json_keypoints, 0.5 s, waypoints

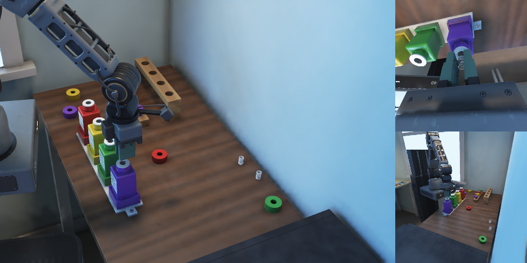R 402 -144 922, 0 -1 -100, 25 -97 1, 13. Base. Camera 338 -1093 1728, 19 76 -62, 98 -21 5
{"arm": {"points": [401.8, -143.8, 1042.1, 398.0, -128.6, 922.0, 406.2, -160.3, 922.2]}, "base": [0.0, 0.0, 0.000]}

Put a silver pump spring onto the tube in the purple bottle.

{"arm": {"points": [401.8, -143.7, 1029.5, 398.2, -130.1, 909.4, 405.7, -158.5, 909.6]}}
